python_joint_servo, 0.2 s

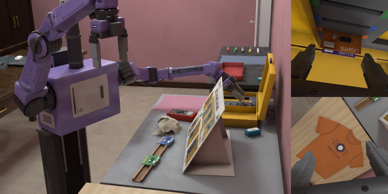R joints 153 1 15 37 60 -157 77, 512 -201 488, 0 0 -100, 0 100 0, 94. L joints 130 120 64 84 -90 -58 10, 387 786 80, 65 35 -67, -47 88 0, 86. Torso joints 642. Base. Camera 1387 -944 756, -67 67 -32, 72 69 -4
right.servo_j([2.668, 0.014, 0.258, 0.649, 1.045, -2.747, 1.351])
right.gripper.move(0.094)
left.servo_j([2.270, 2.094, 1.110, 1.470, -1.575, -1.014, 0.174])
left.gripper.move(0.086)
torso.move(0.642)
base.move(0.000, 0.000, 0.000)

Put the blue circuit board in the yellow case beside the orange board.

right.servo_j([2.666, 0.014, 0.258, 0.646, 1.050, -2.753, 1.356])
left.servo_j([2.202, 2.145, 1.243, 1.625, -1.549, -1.214, 0.312])
